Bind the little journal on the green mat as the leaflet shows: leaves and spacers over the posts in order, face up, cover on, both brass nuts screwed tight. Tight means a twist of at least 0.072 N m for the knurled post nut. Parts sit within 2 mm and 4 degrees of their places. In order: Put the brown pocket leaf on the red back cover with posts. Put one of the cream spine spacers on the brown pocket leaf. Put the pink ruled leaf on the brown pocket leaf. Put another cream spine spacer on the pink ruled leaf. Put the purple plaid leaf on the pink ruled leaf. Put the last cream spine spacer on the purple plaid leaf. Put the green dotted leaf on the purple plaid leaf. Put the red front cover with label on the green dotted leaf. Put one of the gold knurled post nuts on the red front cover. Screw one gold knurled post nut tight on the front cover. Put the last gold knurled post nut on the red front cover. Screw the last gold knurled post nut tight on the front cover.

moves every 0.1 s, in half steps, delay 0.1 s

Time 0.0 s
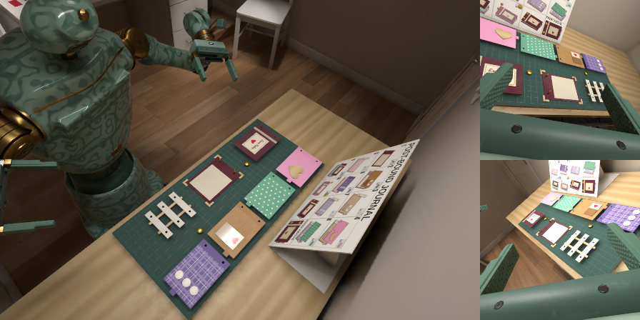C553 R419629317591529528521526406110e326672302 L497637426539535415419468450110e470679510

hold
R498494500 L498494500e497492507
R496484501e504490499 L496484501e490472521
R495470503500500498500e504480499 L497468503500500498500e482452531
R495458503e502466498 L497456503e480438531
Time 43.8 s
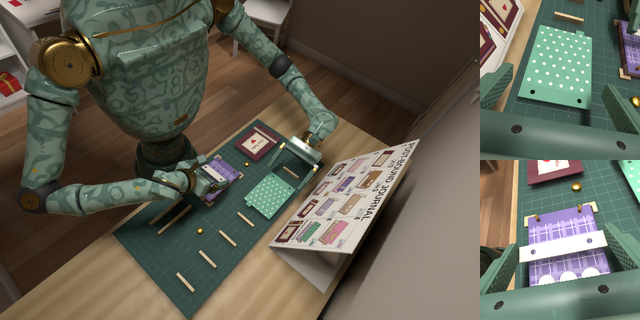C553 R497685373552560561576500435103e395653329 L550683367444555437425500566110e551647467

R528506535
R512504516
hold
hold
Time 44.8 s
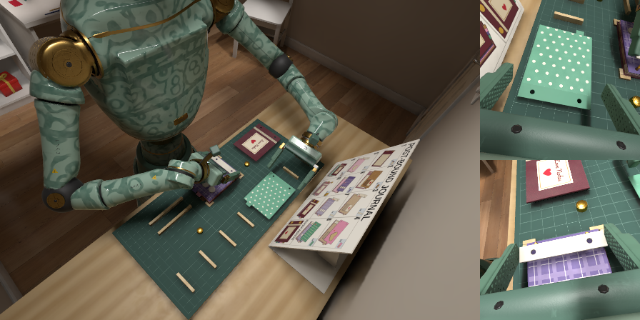C553 R505686381553560560575500434103e404659334 L550684367444555437425500566110e551646467

R509506512 L493526495
R503510505 L493526497
R500514500 L496522499
R500514500 L498520500
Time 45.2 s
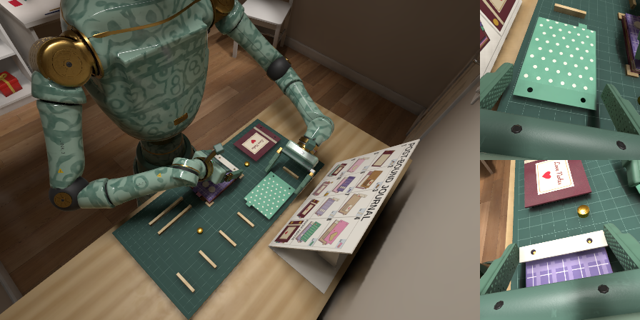C553 R507688383553560560575499434103e407660335 L548689366444555437425500566110e550648466

R498508500
hold
L500500500
R500500500500500500510 L500500500500500500492
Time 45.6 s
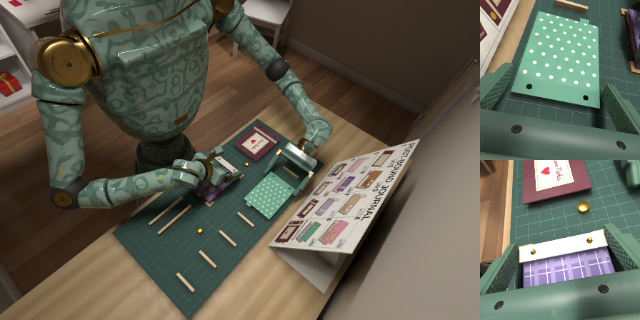C553 R506689383553560560575499434103e406661336 L548691366444555437425500566110e549649465

hold
hold
L498498502500500500492
hold
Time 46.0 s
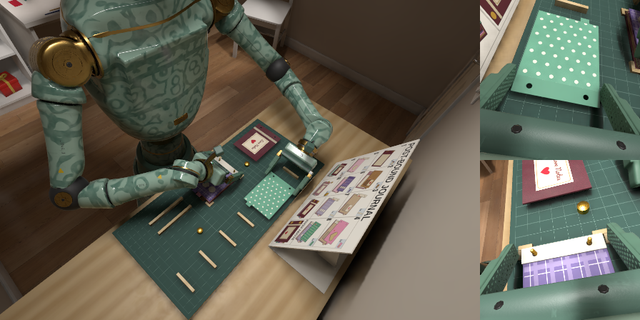C553 R507690383553560560575499434110e406661336 L549691366444555437425500566104e549649465

L500500500
hold
hold
hold
R498482498
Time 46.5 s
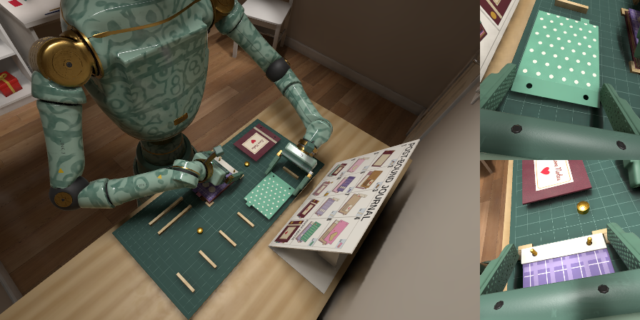C553 R507690383553560560575499434110e406661336 L549691366444555437425500566104e549649465

R493464489
R481462461
R468472431 L498496500
R459478409 L498484500
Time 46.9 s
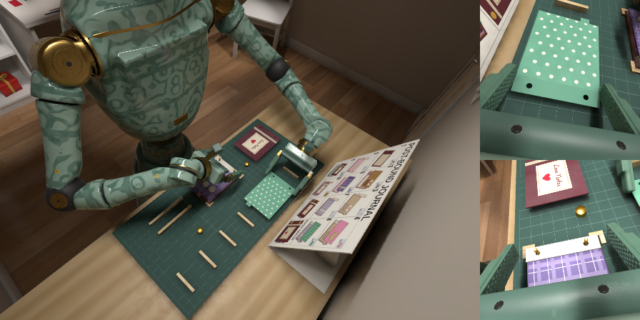C553 R505684379553560560575499434110e405658333 L549691366444555437425500566104e549649465

R455482401 L496468501
R455482400 L483458506e504500518
R455482400498498500500 L461460511
R455484400 L432476515
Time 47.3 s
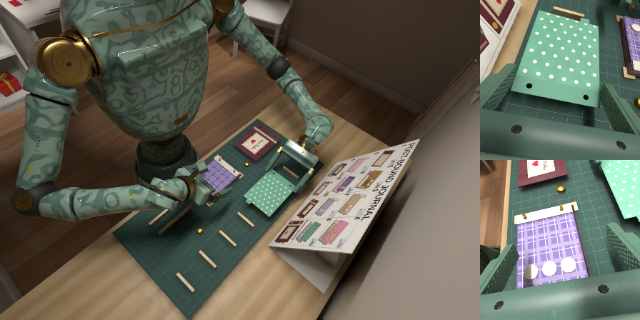C553 R496680359553560560575500434110e394649325 L547686367445555437425500566104e550648467

R455484400 L410492518
R458484403 L398500521500502500500
R462486412e479472490 L398502521
R470490433 L398502521
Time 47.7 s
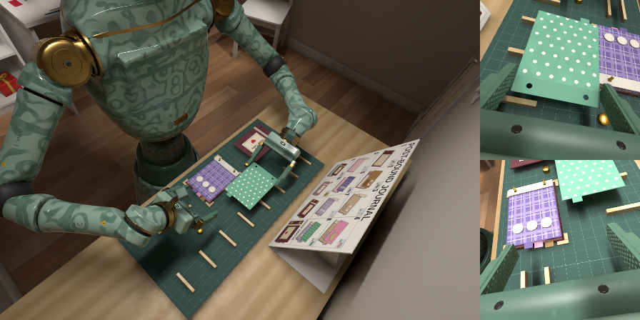C553 R486676338553560560575500434110e386640321 L530683370445555437425500566104e547652476

R480494455 L401504522
R491496479 L406506521e468528522
R497498495 L416508519
L436508515
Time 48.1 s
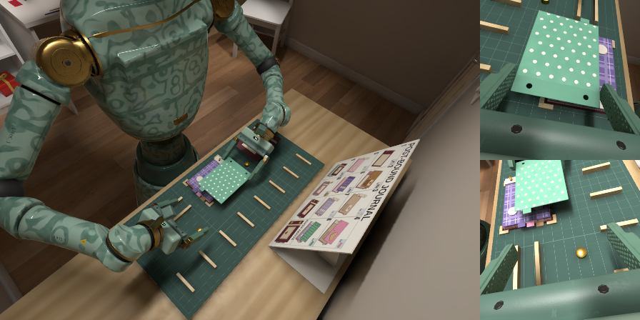C553 R482674328553560560575500434110e384637320 L510683375445555437425500566104e541657481

L457506510
L479504505
hold
hold
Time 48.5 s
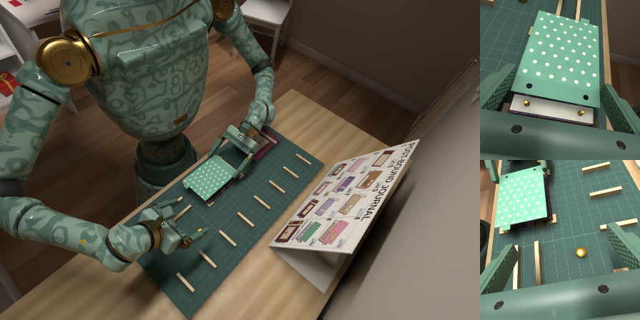C553 R482674327553560560575500434110e384636319 L500684377444555437425500566104e537660483

hold
L505500505
L511500512500498500500
L512500516
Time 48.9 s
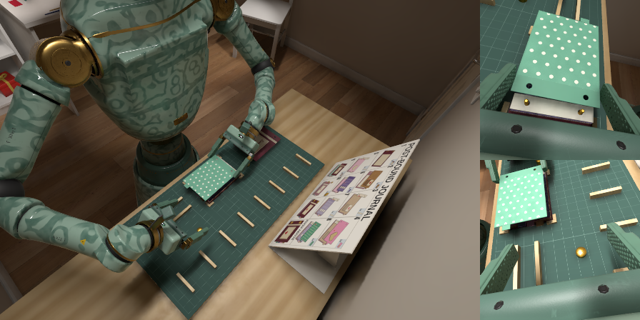C553 R482674327553560560575500434110e384636319 L500685377444555438425500566104e538660483

L512502516500498500500
L508506508
L503508503
L500512500
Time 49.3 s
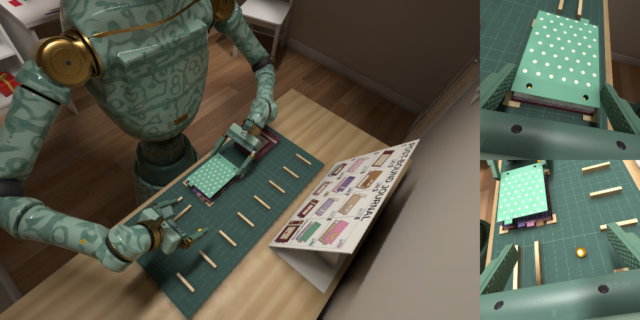C553 R482674327553560560575500434110e384636320 L503686380445555437424500565104e538659486

L498512500500500500510
L498508500
hold
hold
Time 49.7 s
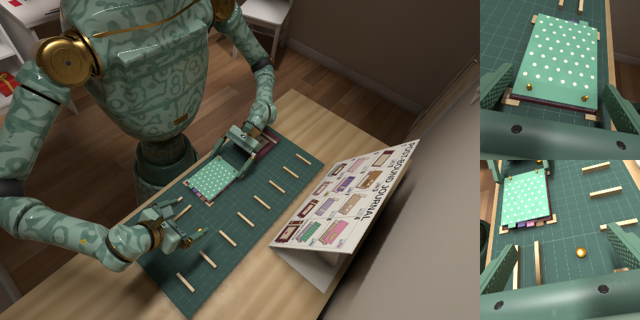C553 R482674327553560560575500434110e384636320 L502688380445555437424500566110e537660487

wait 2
L503482503
L508470510
L529472530502500502500
L551482554505500503500
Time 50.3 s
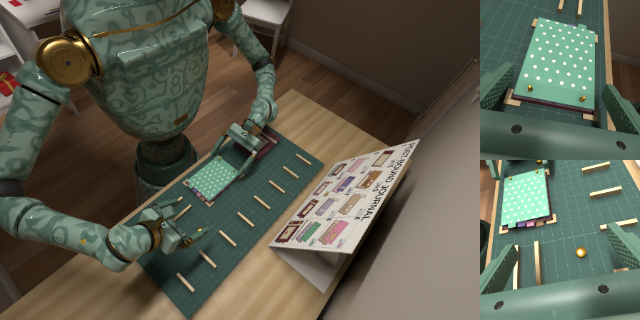C553 R482674327553560560575500434110e384636320 L503685381445555437424500565110e539658487

L565490569505500503500
L571494576505500505500
L573496578505502505500
L573496576505502505500
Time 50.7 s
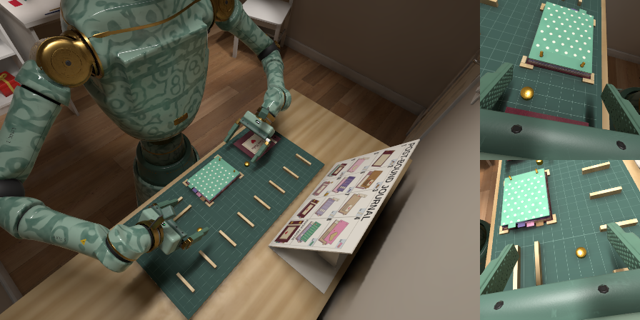C553 R482674328553560560575500434110e384636320 L516682394444556439424496565110e543650500

L573498576505500505500
L573498576505500505500
L570498572505502505500
L562496566505502505500
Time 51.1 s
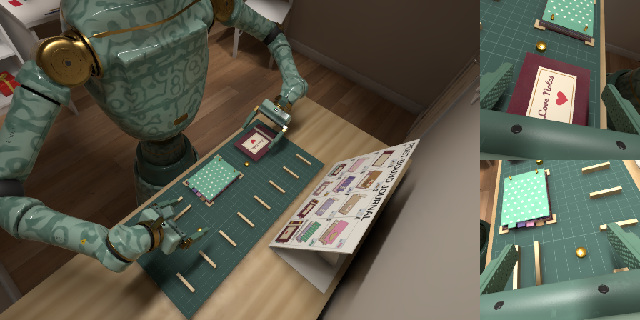C553 R482674327553560560575500434110e384637320 L531682410442556441425491565110e545639511

L548498549505500503500
L530500532
L514500515
L506500507
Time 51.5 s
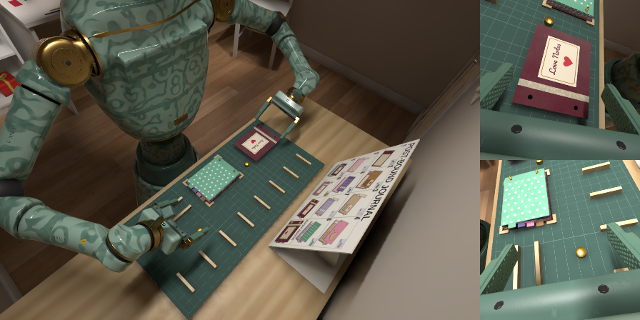C553 R482674328553560560575500434110e384637320 L542681420441557443425487565110e546632516

hold
hold
L495512495
L490526492500500502500
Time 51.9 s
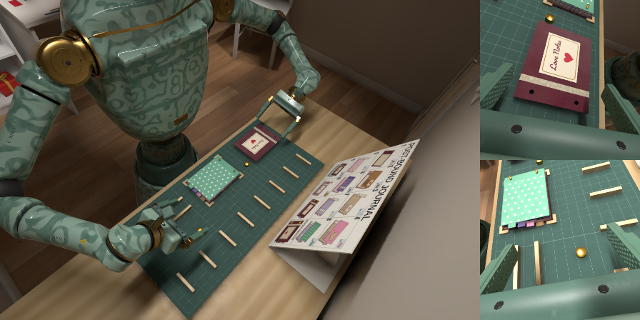C553 R482674327553560560575500434110e384636320 L543681421441557443425487565110e546632516

L492530494
L496528499
L497526503
L497522503
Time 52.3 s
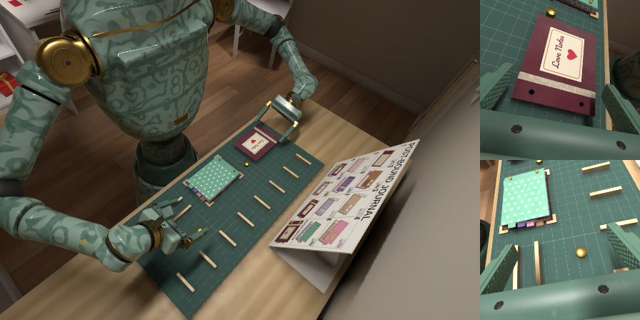C553 R482674327553560560575500434110e384636320 L541687420440556443425486565110e545635515

L496512501
L497504503
hold
L498498502
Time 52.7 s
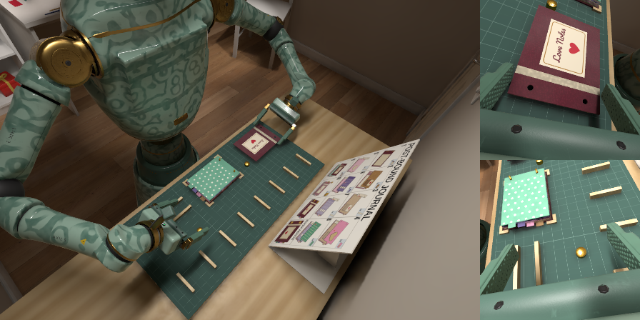C553 R482674327553560560575500434110e384636320 L541690421440556443425487565110e545637514

L498500502498500498500
L498502500495500497500
L498502500495500495500e493506506
L498502500497500495500
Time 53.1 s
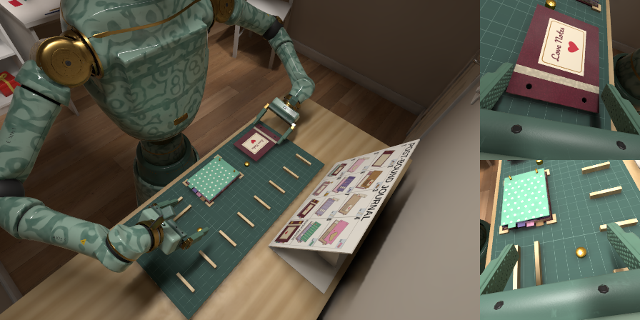C553 R482674327553560560575500434110e384636320 L540690421441556442425488565110e544636515

L498502500497500495500
L500500500497500495500
hold
hold
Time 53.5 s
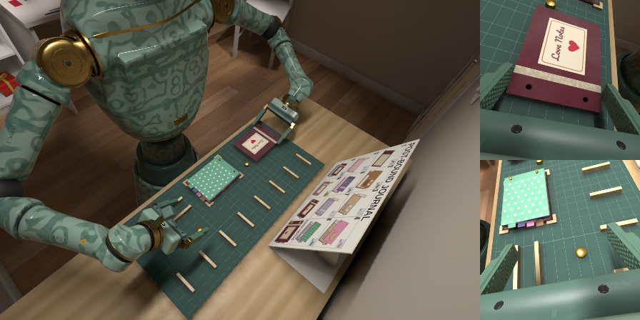C553 R482674327553560560575500434110e384637319 L540691421443557441425493566110e543637516

hold
L498500500500500500492
hold
hold
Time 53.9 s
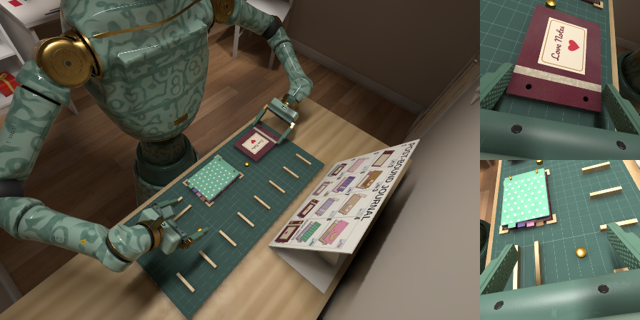C553 R482674327553560560575500434110e384637319 L540691421443557441425494566110e543637516

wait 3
R502504500491500506492 L500486502
R506510499481500517500 L498470498
R510518498469500527492 L487458487
R513524495459500538500 L473460471
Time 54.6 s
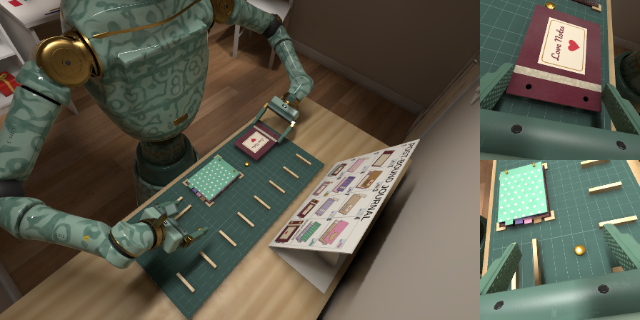C553 R482675327549566556575500434102e386636318 L540688421443557441425493565109e544635517

R515526493449500544492 L454474451
R514526489444500550500 L440492434
R514524489445500547492 L432500425
R512518489452500542500 L431500423
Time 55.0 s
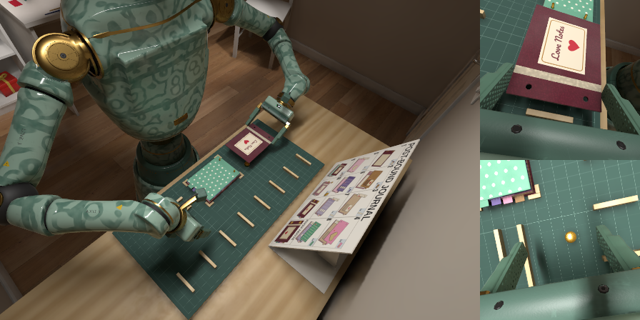C553 R485681325524593528575501434086e399632313 L531683411443557441425493566109e545639513

R508512492464500531492 L432500425
R505508495476500520500 L432500425
R502504498488498511492 L430500426
L432502425
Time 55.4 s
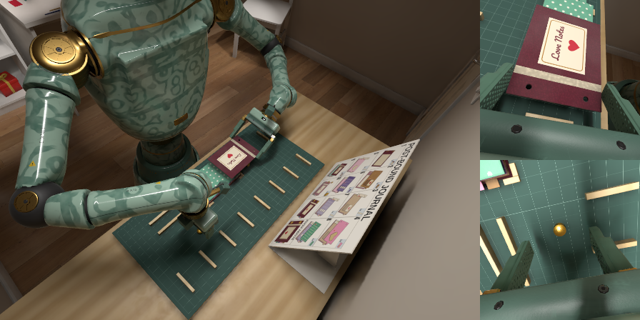C553 R487684323502600502575500434070e414628311 L517683395443557441425493566109e544649500

R498498500500500500492 L435504431e481542426
L443508437e479536433
R498500502500500500492 L457508454500500500500e480524449
R500500502 L473506469e486514466
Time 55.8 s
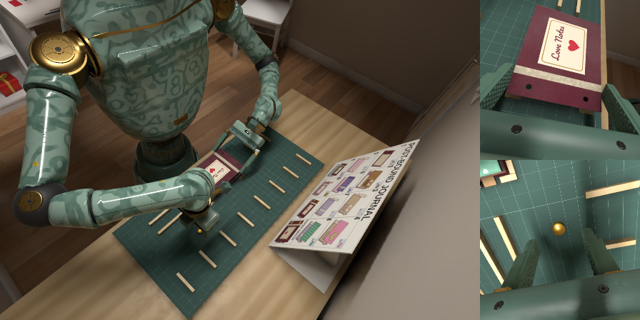C553 R487684323500600500575500434054e415627311 L503684380443557441425493566109e541657485

R500500502500500500492 L487502487e494508483
Le499504494
R500498500500500500492
hold
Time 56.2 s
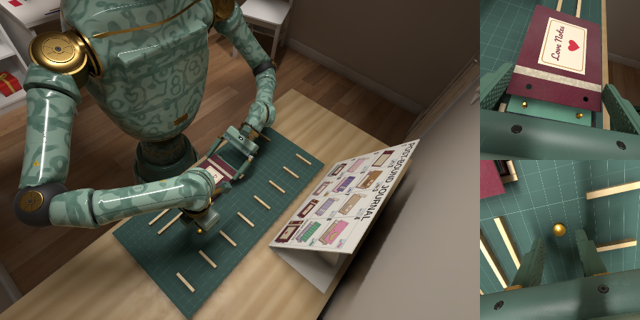C553 R487684323500600500575500434038e416627311 L499685376443557441425493566109e539659480

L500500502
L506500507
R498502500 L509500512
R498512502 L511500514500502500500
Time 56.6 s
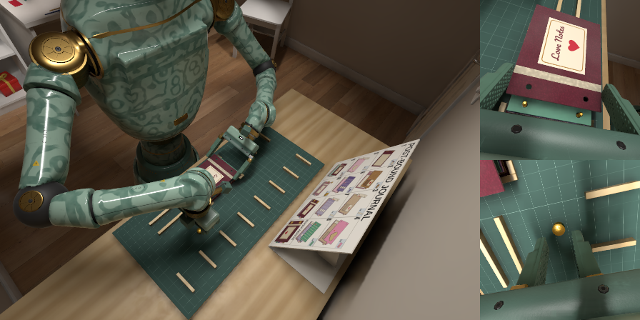C553 R487684323500600500575500434030e416627311 L500685377443557441425493566109e539659481

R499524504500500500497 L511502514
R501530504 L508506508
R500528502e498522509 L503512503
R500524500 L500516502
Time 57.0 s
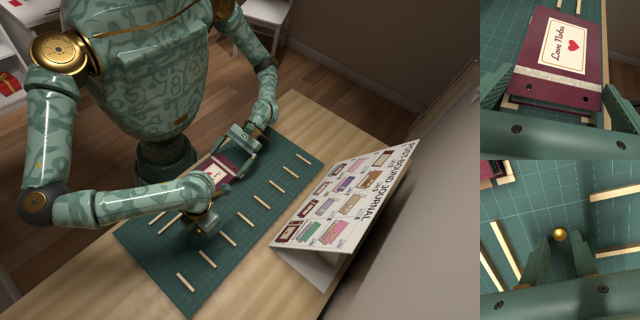C553 R487688323500600500575500434027e416629312 L502686379442557441426493566109e540658483

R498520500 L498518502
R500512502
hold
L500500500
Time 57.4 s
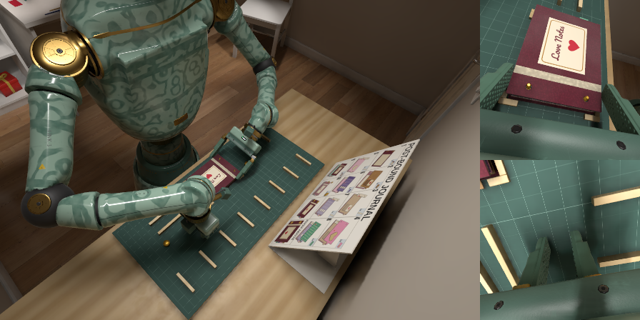C553 R487692323500600500575500434027e416632313 L502689380442557441426493567109e539659484

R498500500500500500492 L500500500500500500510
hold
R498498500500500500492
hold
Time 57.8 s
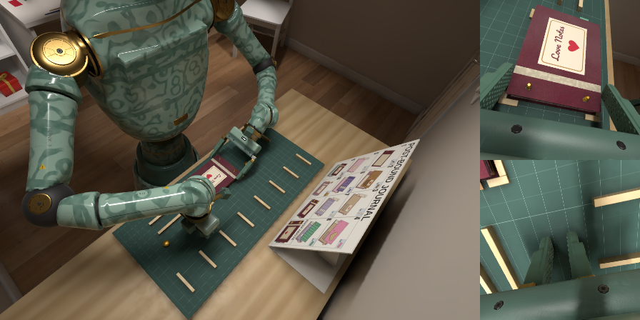C553 R487693323500600500575500434019e416632313 L502689379442557441426493566110e539659484

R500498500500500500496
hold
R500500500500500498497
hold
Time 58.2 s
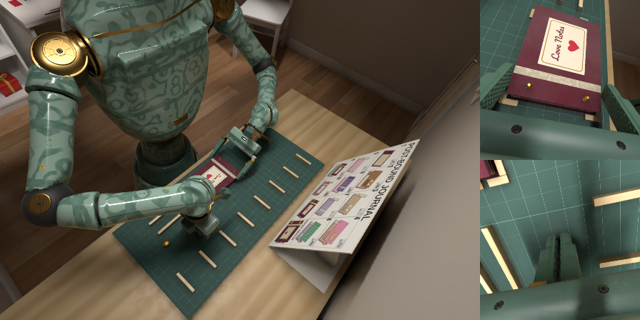C553 R487692323500600500575500434004e416632313 L502689379442557441426493566110e539659484

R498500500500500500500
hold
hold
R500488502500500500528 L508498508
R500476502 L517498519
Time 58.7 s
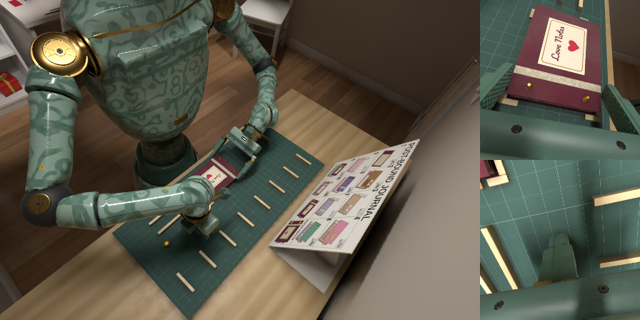C553 R487693323500600500575500434000e415632313 L502689379442557441426493566110e539659484

R500464500 L520498526
R500460500 L520498526
R498464500 L517484521
R498474500 L516472517
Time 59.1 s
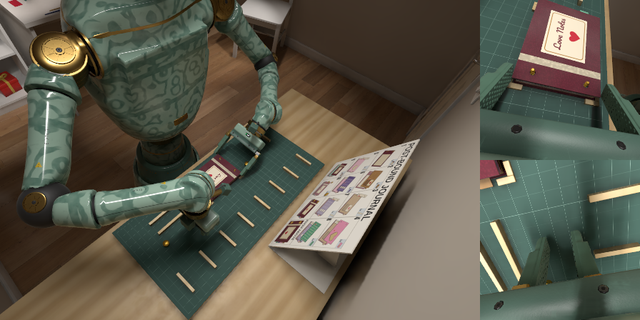C553 R487686323500600500575500434028e415629312 L506688384442557441426493566110e540657488

L532464522
R500496500 L553464533
L571470543
L585476548
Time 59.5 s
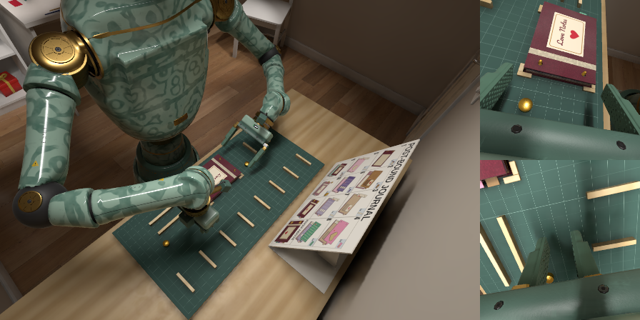C553 R487683323500600500575500434028e415628311 L513682389443557441425493566110e544652493

L590478552
L590478553
L590480553
L588480554
